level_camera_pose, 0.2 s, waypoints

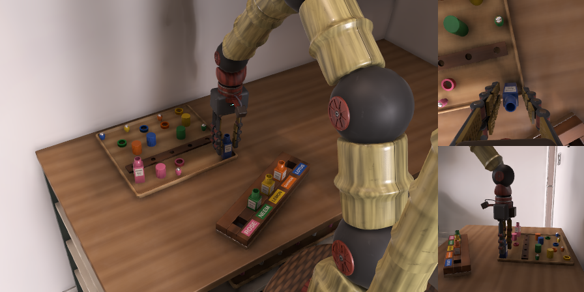R 54 823 988, 0 100 0, 92 0 39, 42. Base. Camera 878, 3 65 76, 100 -4 0
R513706497500600500592500539042 B500500500

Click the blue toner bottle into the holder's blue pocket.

R514706497500600500592500539042
